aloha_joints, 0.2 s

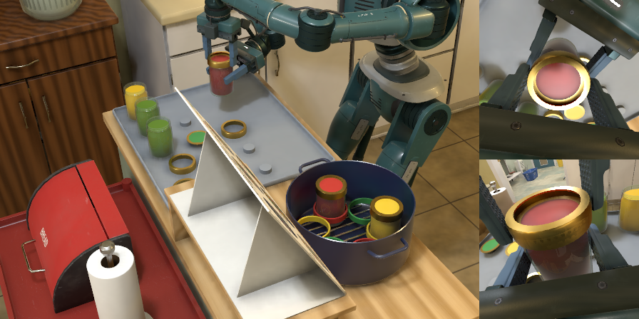R joints 64 40 -93 125 -17 -70 -90, 505 -58 145, 94 28 -19, 29 -96 0, 65. L joints 95 -1 -83 65 -88 98 99, 496 -61 192, 1 0 -100, -54 84 -1, 70. Torso joints 430. Base. Camera 1122 1552 1141, -30 -74 -60, -91 41 -5
[1.664, -0.016, -1.452, 1.141, -1.544, 1.709, 1.734, 0.64, 1.115, 0.699, -1.615, 2.188, -0.299, -1.217, -1.574, 0.59, 0.430, 0.000, 0.000, 0.000]

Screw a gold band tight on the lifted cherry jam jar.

[1.662, -0.014, -1.456, 1.149, -1.548, 1.709, 1.233, 0.53, 1.155, 0.828, -1.630, 2.183, -0.298, -0.882, -1.558, 0.50, 0.430, 0.000, 0.000, 0.000]
